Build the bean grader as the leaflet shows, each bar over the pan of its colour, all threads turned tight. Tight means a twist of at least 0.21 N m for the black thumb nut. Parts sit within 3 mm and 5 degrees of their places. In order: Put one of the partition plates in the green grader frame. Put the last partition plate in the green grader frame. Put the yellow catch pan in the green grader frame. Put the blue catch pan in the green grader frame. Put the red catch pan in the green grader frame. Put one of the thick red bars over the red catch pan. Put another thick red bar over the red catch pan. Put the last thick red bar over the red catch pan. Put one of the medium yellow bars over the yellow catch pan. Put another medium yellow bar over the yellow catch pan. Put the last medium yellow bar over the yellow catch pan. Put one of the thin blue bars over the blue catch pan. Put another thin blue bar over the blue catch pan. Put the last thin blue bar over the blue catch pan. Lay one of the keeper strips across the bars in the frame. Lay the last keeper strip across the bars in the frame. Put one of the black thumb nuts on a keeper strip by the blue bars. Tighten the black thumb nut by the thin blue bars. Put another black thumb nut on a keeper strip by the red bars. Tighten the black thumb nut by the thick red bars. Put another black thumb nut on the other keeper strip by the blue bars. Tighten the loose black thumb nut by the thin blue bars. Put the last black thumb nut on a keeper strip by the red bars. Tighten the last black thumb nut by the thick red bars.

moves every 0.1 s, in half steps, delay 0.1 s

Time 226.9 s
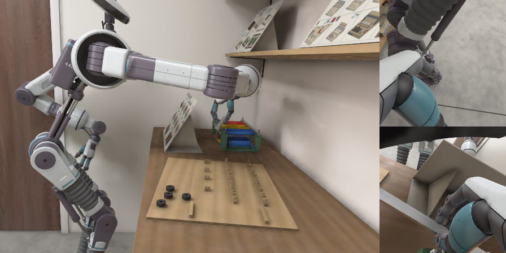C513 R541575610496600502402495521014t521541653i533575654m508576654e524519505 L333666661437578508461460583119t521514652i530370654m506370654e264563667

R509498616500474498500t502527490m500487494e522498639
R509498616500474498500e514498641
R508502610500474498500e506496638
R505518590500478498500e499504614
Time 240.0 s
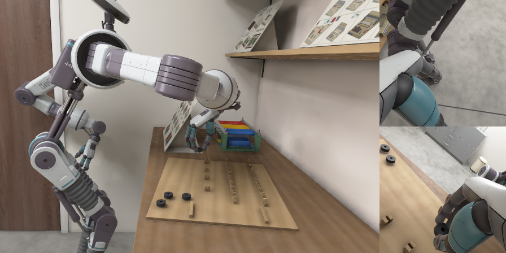C513 R512588535500600500405500470019t521538653i534578655m509577654e488514449 L333666661437578508461460583119t521514652i530370654m506370654e264563667

R548480601502510500500t502510497e571510576
R548482601500510500500m500496499e567510578
R548480601500508498500t502512497i498493498e563506580
R548480601502508498500t502513497i498492498m500495499e559504585
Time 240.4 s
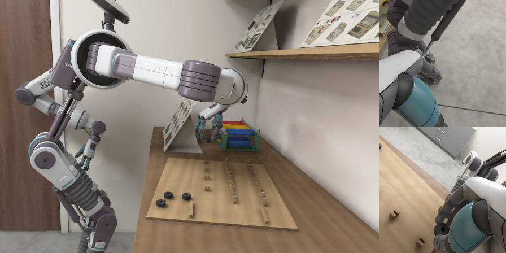C513 R522584556499600500403499477019t521538653i534578654m509577654e503517465 L333666661438578508461460583119t521514652i530370654m506370654e264563667

R548480601502508498500t502513496m500495498e553504583
R548480599502508500500e549502585
R548482599502508500500t502512497e547498591
R548480601500508498500
